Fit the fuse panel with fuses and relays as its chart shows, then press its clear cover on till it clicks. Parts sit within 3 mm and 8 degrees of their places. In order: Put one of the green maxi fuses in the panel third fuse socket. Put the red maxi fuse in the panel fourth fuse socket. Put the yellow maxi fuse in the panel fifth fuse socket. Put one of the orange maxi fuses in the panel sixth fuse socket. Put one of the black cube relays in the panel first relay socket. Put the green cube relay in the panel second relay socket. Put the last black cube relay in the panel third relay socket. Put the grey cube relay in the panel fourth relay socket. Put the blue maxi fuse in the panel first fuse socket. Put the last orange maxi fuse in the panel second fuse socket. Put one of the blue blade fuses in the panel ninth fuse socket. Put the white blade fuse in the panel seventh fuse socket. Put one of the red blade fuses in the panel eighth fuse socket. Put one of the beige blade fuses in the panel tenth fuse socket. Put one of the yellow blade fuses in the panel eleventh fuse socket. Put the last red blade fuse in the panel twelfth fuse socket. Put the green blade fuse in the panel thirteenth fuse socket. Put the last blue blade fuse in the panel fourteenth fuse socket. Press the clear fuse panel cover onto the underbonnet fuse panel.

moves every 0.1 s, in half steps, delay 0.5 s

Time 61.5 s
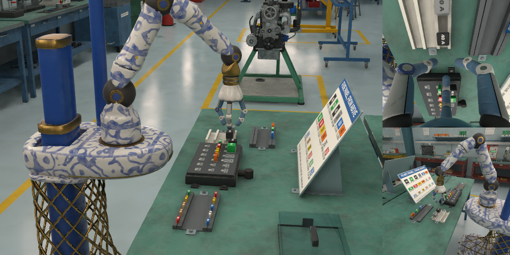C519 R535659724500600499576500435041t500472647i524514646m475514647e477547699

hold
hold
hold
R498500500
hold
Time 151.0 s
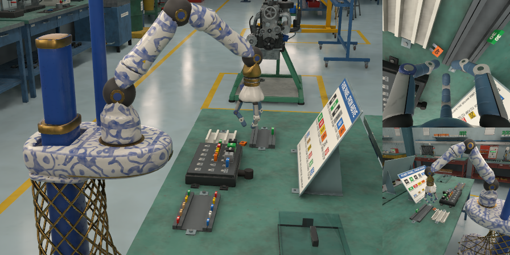C519 R554660722500600500596500470030t500476646i519511646m481511646e489554699

R503508497500526500500t500502500i499499500m501499500
R503508497500520500500t500503499i495497498m505497498
R500506498500514500500t500508496i490494494m510494494
R500502500500508500500t500499501i502501501m498501501
R500504502500504500500
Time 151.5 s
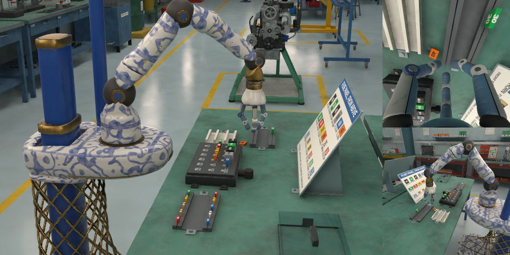C519 R556662721500600500584500445019t500482646i515509646m485509646e491556700

R500506500
Rm497502502
R498502500
hold
R500500500
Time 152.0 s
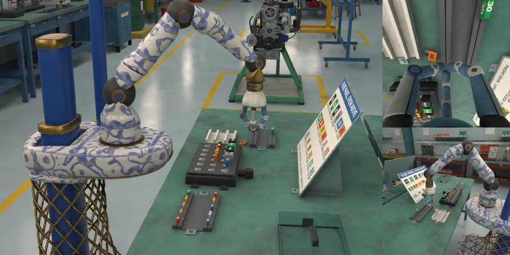C519 R556664721500600500576500435013t500484646i512507645m488507645e492556701

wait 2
R500476500
R500458500
R498468500
R500488500
hold
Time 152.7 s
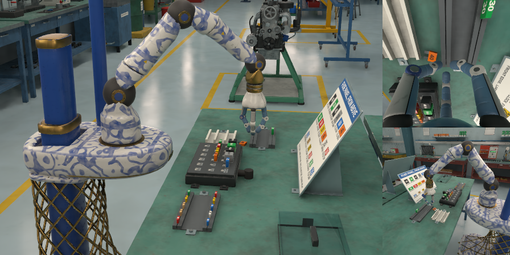C519 R556665721500600500576500435018t500483647i515508646m485509647e492557701

hold
Ri501501501
Rt500491503i508505504m492505503
Rt500472506i526515506m474515506
Rt500451504i544525503m456525503
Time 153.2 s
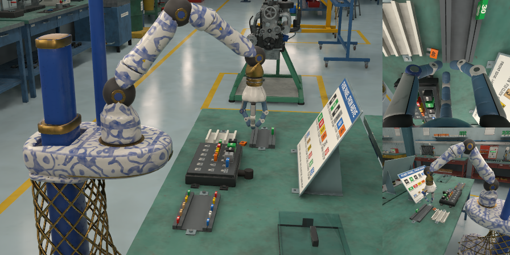C519 R556659721500600500576500435018t500483647i515508646m485509647e489555701

Rt500453499i546526497m454526497
Rt500467495i532519494m468519494
Rt500481494
Rt500490496
Ri502501499m498501499
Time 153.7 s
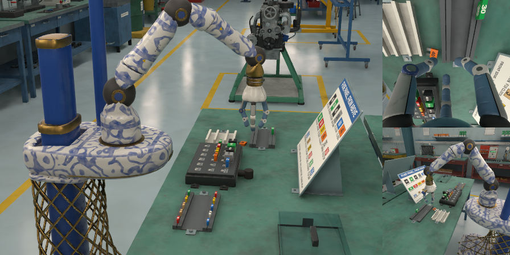C519 R556659721500600500576500435075t500454653i539522653m461522653e489555701

hold
Rt500506500i498499499m502499499
Rt500514501i493496500m507496500
Rt500513501i490494500m509494500
Rt500510500i491494500m509494500
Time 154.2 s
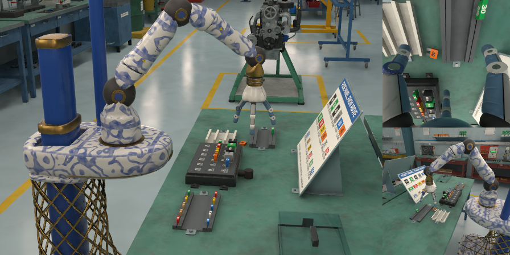C519 R556659721500600500576500435142t500417646i570541647m429541647e489555701

Rt500506499i493496499m508496499
Rt500499501i495497501m505497501
Rt500494500i500500499m500500499
Rt500499500i499500500m501500500
Rt500504499
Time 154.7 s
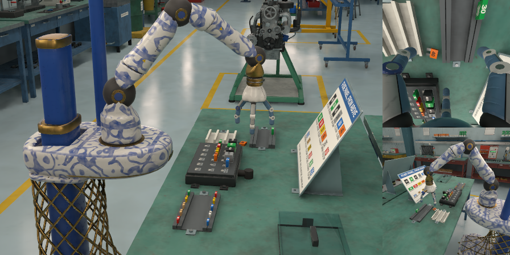C519 R556659721500600500576500435123t500432647i560535647m439535647e489555701

Rt500508500i492495501m508495501
Rt500514501i482489501m518489501
Rt500503500i498499500m502499500
Rt500505499i499499499m501499499
Rt500505499i498499499m502499499
Rt500508499i497498499m504498499
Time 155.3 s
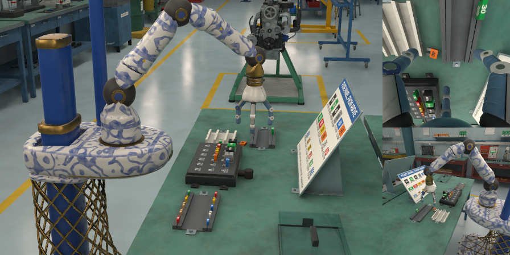C519 R556659721500600500576500435112t500435647i555532647m445532647e489555701

Rt500508500i496498500m504498500
Rt500502500i496498500m504498500
Rt500501500i498499500m502499500
Rt500509499i488493498m512493498
Rt500502500i499499500m501499500
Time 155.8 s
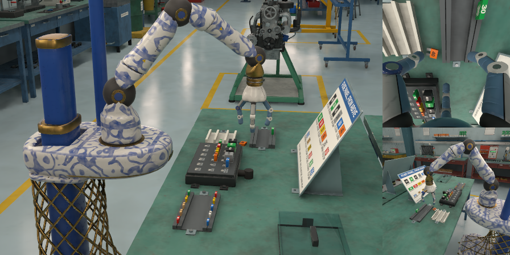C519 R556659721500600500576500435089t500447646i545526647m455526647e489555701

Rt500505500i493496500m506496500
Rt500514498i485491496m515491495
Rt500505497i495497494m505497494
Rt500504492i495497488m505498488
Rt500504490i499499490m501499490
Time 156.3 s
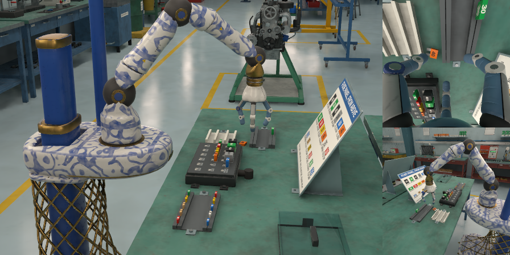C519 R556659721500600500576500435071t500455646i537522646m463522646e489555701

Rt500506492i500500495m500500495
Rt500501497i499500497m501499497
Rt500499500m501500499
Rt500501498
Rt500504498i497498498m504498498
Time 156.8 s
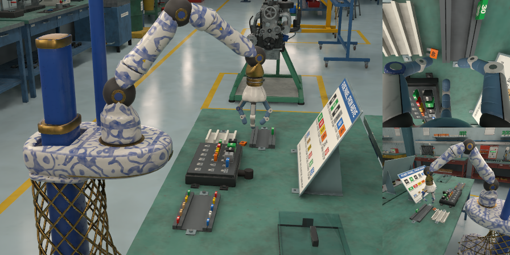C519 R556659721500600500576500435050t500464638i528516635m472516635e489555701

Rt500507498i491495496m509494496
Rt500500499i500499500m500499500
Rt500499499i503502502m496502502
hold
hold
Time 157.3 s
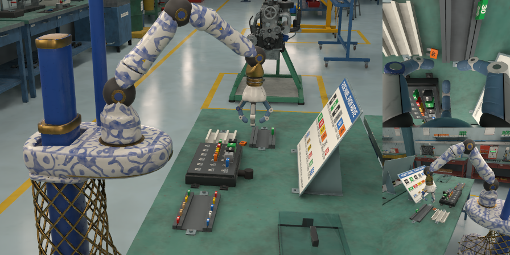C519 R556659721500600500576500435045t500468634i526515632m474515632e489555701

R500498500t500499500i502501500
R500496500
R500494500500506498500
R500492500501512494500
R496498499502516492500
